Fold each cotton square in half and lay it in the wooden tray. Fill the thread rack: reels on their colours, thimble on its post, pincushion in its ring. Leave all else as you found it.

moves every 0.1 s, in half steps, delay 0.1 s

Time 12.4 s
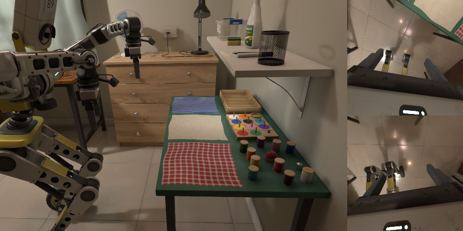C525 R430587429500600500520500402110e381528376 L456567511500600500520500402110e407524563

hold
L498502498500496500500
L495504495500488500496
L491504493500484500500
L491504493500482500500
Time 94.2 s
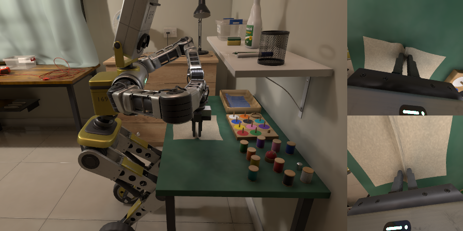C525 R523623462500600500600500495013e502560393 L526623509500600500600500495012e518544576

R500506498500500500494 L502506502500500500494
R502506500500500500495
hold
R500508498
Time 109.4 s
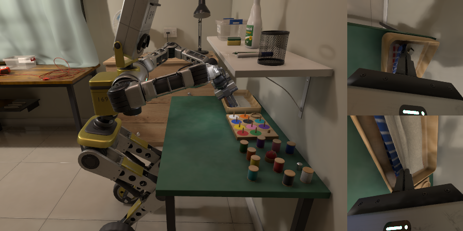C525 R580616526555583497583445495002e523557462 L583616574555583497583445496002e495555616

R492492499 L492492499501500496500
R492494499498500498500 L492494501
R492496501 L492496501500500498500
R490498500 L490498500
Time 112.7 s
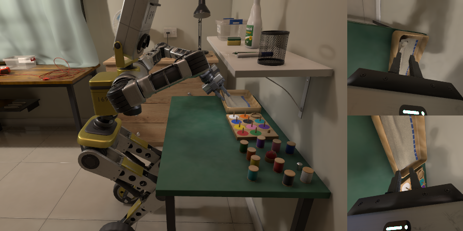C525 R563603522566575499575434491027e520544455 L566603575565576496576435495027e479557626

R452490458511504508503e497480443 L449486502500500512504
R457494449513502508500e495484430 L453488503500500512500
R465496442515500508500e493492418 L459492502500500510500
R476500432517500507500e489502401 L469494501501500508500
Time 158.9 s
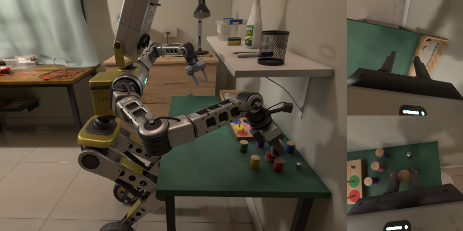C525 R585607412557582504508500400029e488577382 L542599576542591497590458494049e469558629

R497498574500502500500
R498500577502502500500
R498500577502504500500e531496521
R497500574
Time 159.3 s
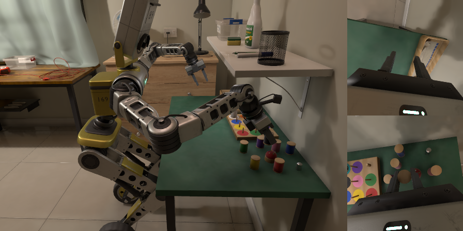C525 R585607429557582503505501400029e495577386 L542599576542591497590458494049e469558629

R497498574500502500500
R498498577500502500500
R500498577500504500500
R500500575500504500500
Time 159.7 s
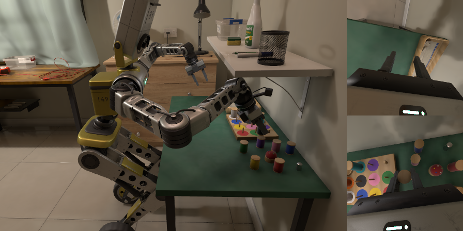C525 R585607446557582502503501400029e503577393 L542599576542591497590458494049e469558629

R502500575
R502500577500502500500
R502500575500504500500e539496551
R502500575500504500500e536494552
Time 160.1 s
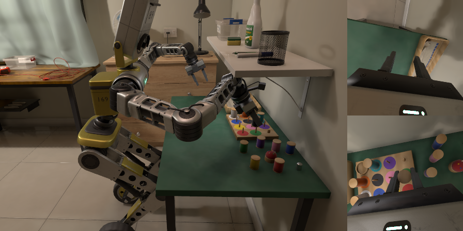C525 R585607462557582500500500400029e512577404 L542598576542591497590458494049e469557629

R502500575e536494556
R503500571500502500500e532498556
R502498565500502498500e527496551
R501500557
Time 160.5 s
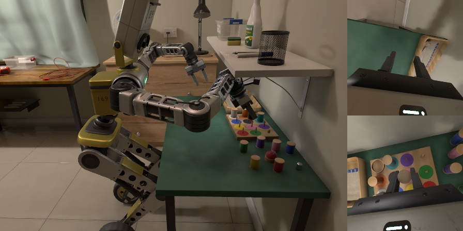C525 R586607478557582500499500400029e519576415 L542599576542591497590458494049e469558629

R501502545
R501500531
R501500518
R501500508
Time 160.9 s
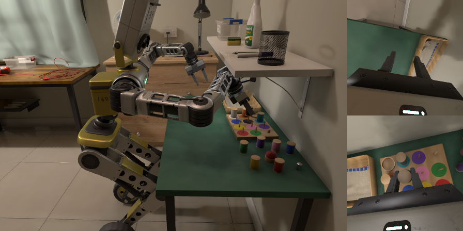C525 R586607483557582500499500400029e521576421 L542599576542591497590458494049e469558629

hold
hold
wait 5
R500502500500502502500
R502502500
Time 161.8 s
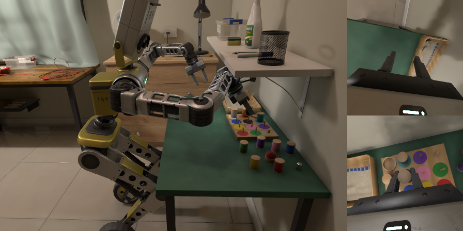C525 R586607484557582499498500400029e521576422 L542599576542591497590458494049e469558629

R502504500498502500500
R504506501
R504508501500500500500
R502508500
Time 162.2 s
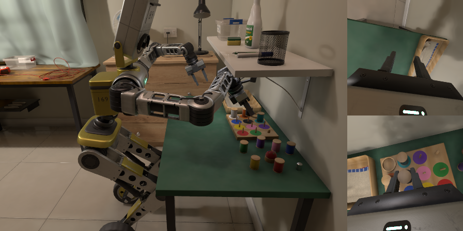C525 R587609484557582498498500400029e522577423 L542599576542591497590458494049e469558629

R500510500
R500510500
R500510500
R500510500
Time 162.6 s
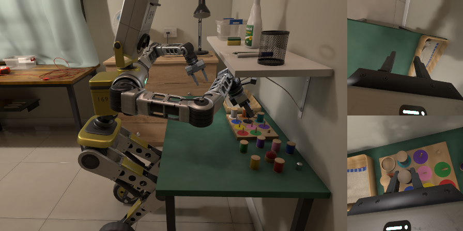C525 R587611484557582499498500400029e522578422 L542599576542591497590458494049e469558629

R500510500
R500510498
R498510500
R498510500
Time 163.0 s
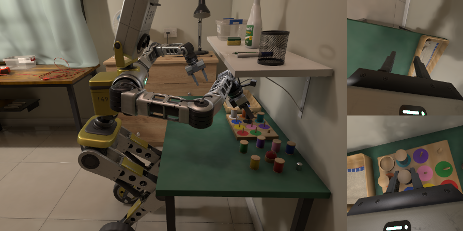C525 R587613484557582498498500400029e521579422 L542599576542591497590458494049e469558629

R500512500
R500512500
R500510500
R500508500
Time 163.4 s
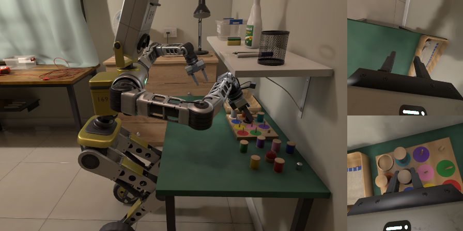C525 R587615484557582498498500400029e521580422 L542599576542591497590458494049e469558629

R500506500
hold
hold
R500502500500500500511
hold
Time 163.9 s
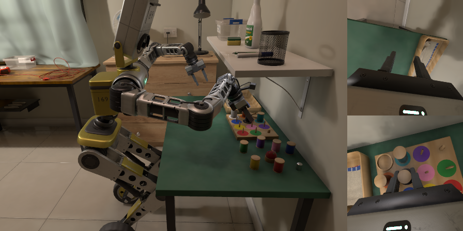C525 R587616484557582499498500400030e521581422 L542599576542591497590458494049e469558629

hold
hold
R500498500
R498494502
R492482501
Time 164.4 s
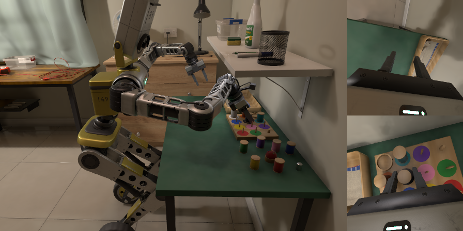C525 R587616484557582498498500400040e521581422 L542599576542591497590458494049e469558629

R486472500
R482466499
R482468499e501478496
R484472500
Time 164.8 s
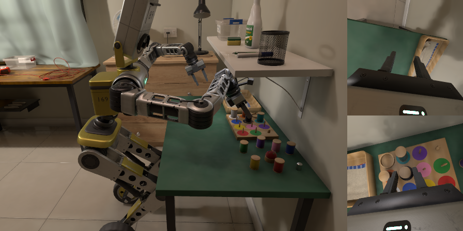C525 R583608484557582498498500400040e521577421 L542599576542591497590458494049e469558629

R488478500
R494488501
hold
hold
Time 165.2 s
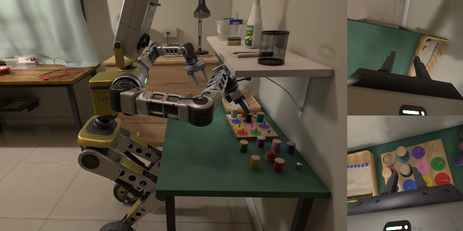C525 R581606484557582499498500400040e521576420 L542599576542591497590458494049e469558629

hold
R498502490
R496502475
R495502453500502500500
R494504436500504500503
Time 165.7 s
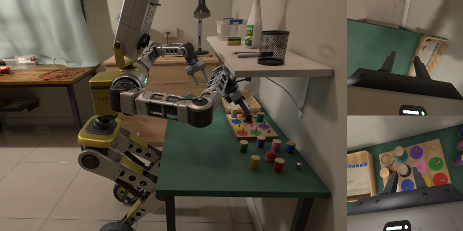C525 R581606480557582498498500400040e519576416 L542599576542591497590458494049e469558629

R492506424500504500500
R492506420500506500500
R497506418500506500500
R501506417500506500500e462498447
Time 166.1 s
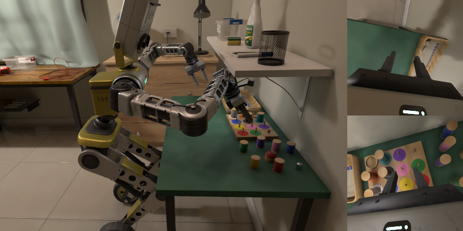C525 R579607461557582496493500400043e511578403 L542599576542591497590458494049e469558629

R505508416500508500500e461498451
R508510420500506500500e462502458
R509514429500506500500e469500467
R510516439500506500500
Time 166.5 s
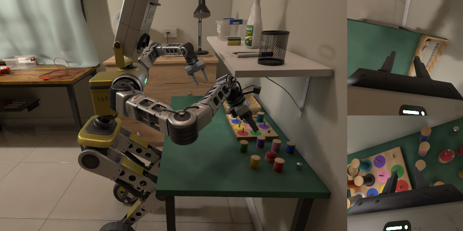C525 R580609446557582494489500401043e503578393 L542599576542591497590458494049e469558629

R513522457
R514528476500502500500
R512534490
R510532498
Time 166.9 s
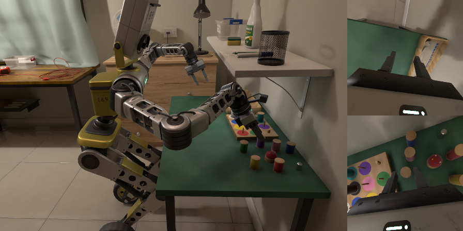C525 R583616437557582492486500401043e501580391 L542599576542591497590458494049e469558629

R510526502
R508520499
R504514499
R502510500
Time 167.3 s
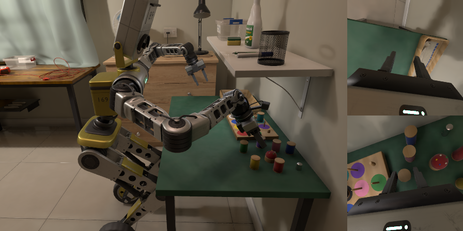C525 R585620437557582492486500401043e501582392 L542599576542591497590458494049e469558629

hold
hold
hold
R500500500500500500460
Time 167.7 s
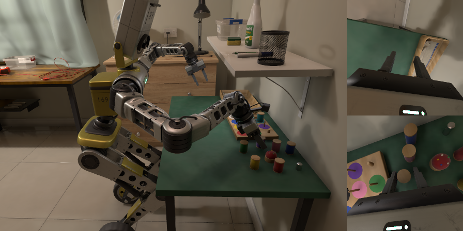C525 R585621437557582492486500401043e501582392 L542599576542591497590458494049e469558629

R500500500500500500460
R500500500500500500471
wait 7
R500494500
R500488500
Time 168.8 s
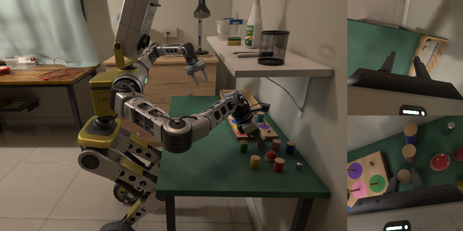C525 R585620437557582492486500401029e501582392 L542599576542591497590458494049e469558629

R500476500
R500466502
R501458506
R502458514500498500500
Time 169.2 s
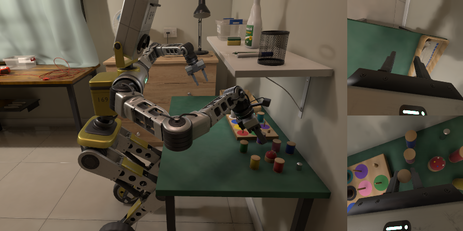C525 R585612438557582492487500401029e502580393 L542599576542591497590458494049e469558629

R506466529500496502500
R513472545500494500500
R521482558500494500500
R527490563500494500500e539490547
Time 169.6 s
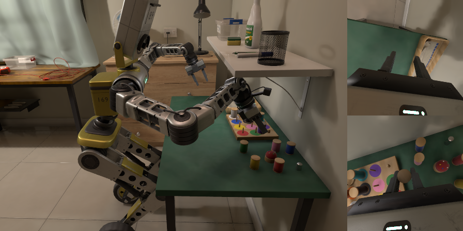C525 R589607449557582495491500400029e508578399 L542599576542591497590458494049e469558629

R528498565500494500500e537492548
R530500565500492498500e535494550
R531502561
R530500555500494500500
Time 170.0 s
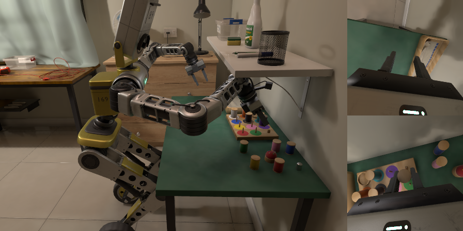C525 R595607462557582497495500400029e516576410 L542599576542591497590458494049e469558629

R525500548
R520500540500496500500
R514500525
R508500513
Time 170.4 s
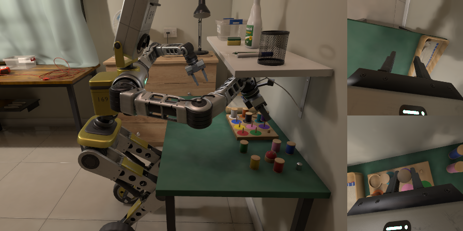C525 R599607469557582499498500400029e520576418 L542599576542591497590458494049e469558629

R503500507
R502500502
hold
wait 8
R502502498500498498500
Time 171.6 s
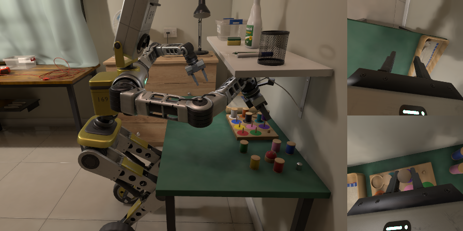C525 R600607470557582499498500400029e520576419 L542599576542591497590458494049e469558629

R502504498
R502506498
R502508500
R500510500
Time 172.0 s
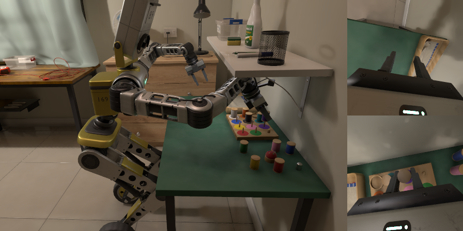C525 R600609470558582499499500400029e520577418 L542599576542591497590458494049e469558629

R500510500
R500510500
R500510500
R500510500
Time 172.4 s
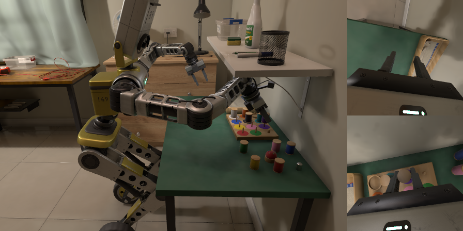C525 R600611470558582499499500400029e520578418 L542599576542591497590458494049e469558629

R500510500
R500510500
R500510500
R500512500
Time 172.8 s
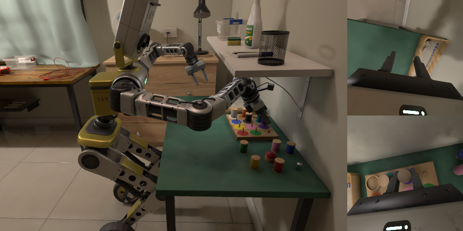C525 R600613470558582499499500400029e520579418 L542599576542591497590458494049e469558629

R500512500
R500510500
R500508500
R500508500
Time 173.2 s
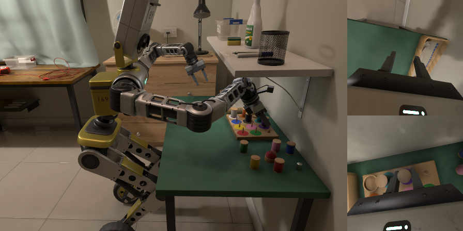C525 R600616470558582499499500400029e520580418 L542599576542591497590458494049e469558629

hold
hold
R500502500500502500510
hold
hold
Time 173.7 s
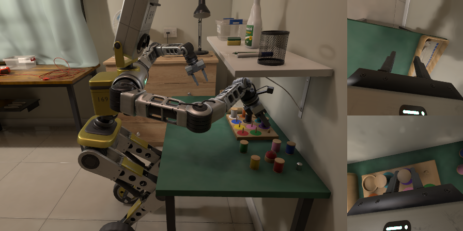C525 R600616470558582499498500400039e520581418 L542599576542591497590458494049e469558629

hold
R500498500
R498494500
R490482500
R484472500
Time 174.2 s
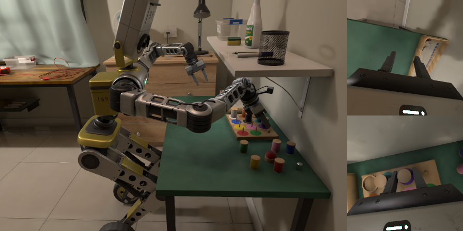C525 R599614470558582499498500400039e520580418 L542599576542591497590458494049e469558629

R482466499
R482466499
R486472502e499480494
R488478500
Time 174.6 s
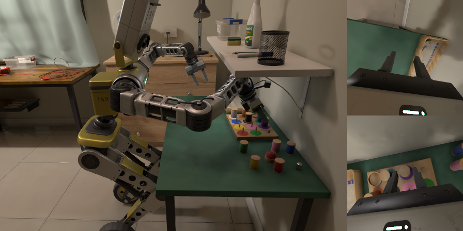C525 R595607470558582499498500400039e519577416 L542599576542591497590458494049e469558629

R494488499
hold
hold
R493500493500500502500
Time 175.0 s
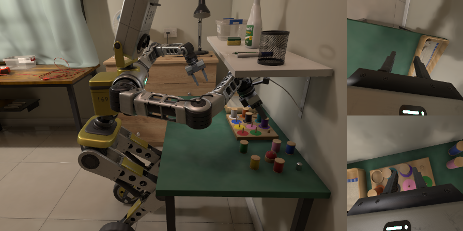C525 R595606470558582499498500400039e519576415 L542599576542591497590458494049e469558629

R487502482500500502503
R478502460
R470504443502502500500
R470506433 L500500500
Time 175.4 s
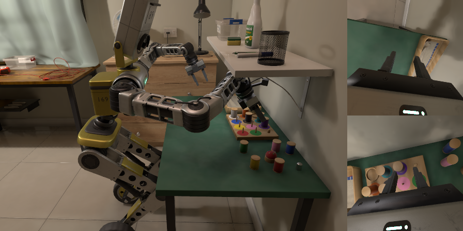C525 R590606462557582499497500400042e515577408 L542599576542591497590458494049e469558629

R477512428500502500500
R486514423
R494514420500502502500
R502514421e460498457
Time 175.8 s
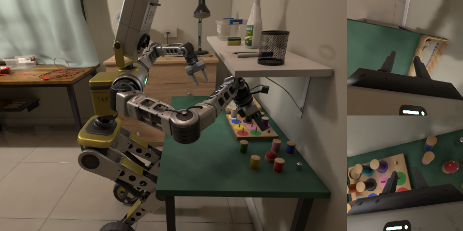C525 R586609445557582498496501400042e506579396 L542599576542591497590458494049e469558629

R506516424500502500500
R510520439
R517522458500502500500
R524522477
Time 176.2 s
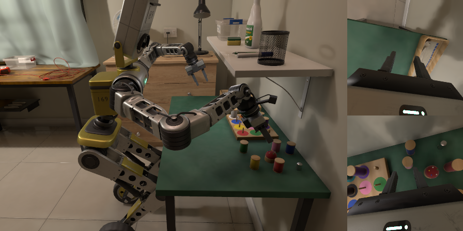C525 R589613432557582498495501400042e500579391 L542599576542591497590458494049e469558629

R528524490
R527524498
R522522499
R518518501
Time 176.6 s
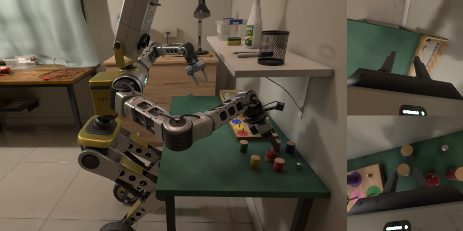C525 R595619431557582498495501400042e502581393 L542599576542591497590458494049e469558629

R514516500
R510512500
R506508499
hold
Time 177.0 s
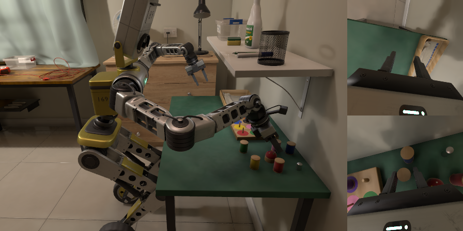C525 R597621430557582497495501400042e504582395 L542599576542591497590458494049e469558629

hold
hold
R500500500500500500460
R500500500500500500460
R500500500500500500460
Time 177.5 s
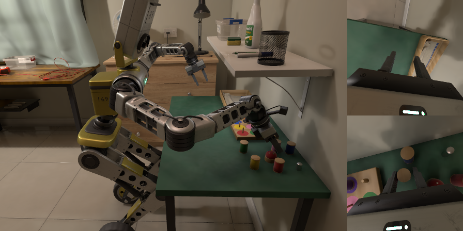C525 R597621431557582498495501400029e504582395 L542599576542591497590458494049e469558629

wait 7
R498494500498500500500
R494488501
R488478500
R480472501
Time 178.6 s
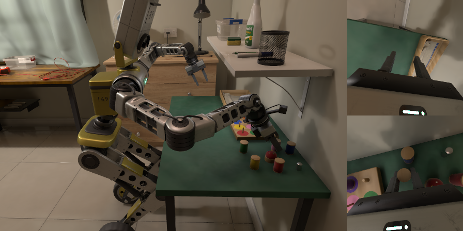C525 R596619431557582497495500400029e503581394 L542599576542591497590458494049e469558629

R473468502
R469468503
R470470513
R474474524
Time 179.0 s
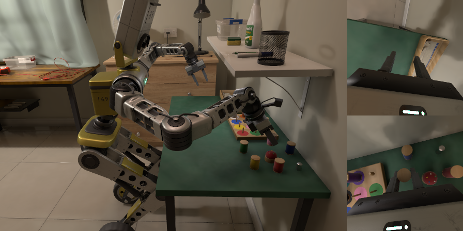C525 R590612431557582497495500400029e501579391 L542599576542591497590458494049e469558629

R479480541500498500500
R487484557e520488517
R492488567500498500500
R495492572
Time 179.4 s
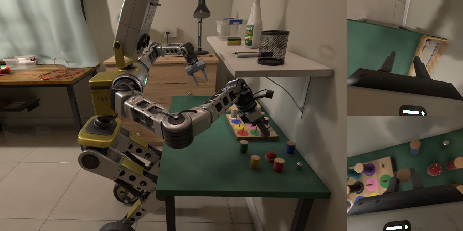C525 R586608441557582497496500400029e504577395 L542599576542591497590458494049e469557629

R498496575500498500500
R503498573500496500500
R503500569
R502500565
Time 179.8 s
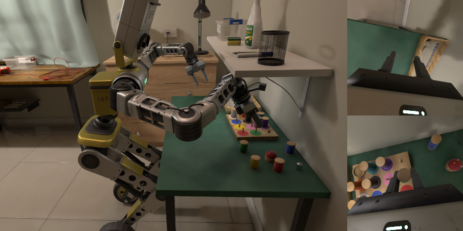C525 R586607458557582498498500400029e512577404 L542599576542591497590458494049e469557629

R501500557
R503502545
R501502531e511492518
R499500518e506494511
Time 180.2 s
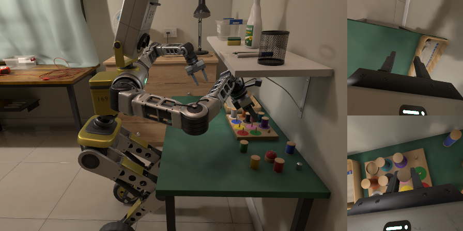C525 R586607469557582499498500400029e517577411 L542599576542591497590458494049e469558629

R501498508e503498507
hold
hold
hold
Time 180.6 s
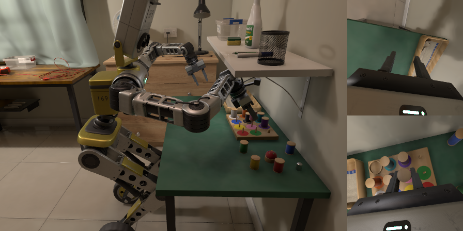C525 R586607471557582499498500400029e517577412 L542599576542591497590458494049e469557629

hold
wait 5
R500502498
hold
R498504498
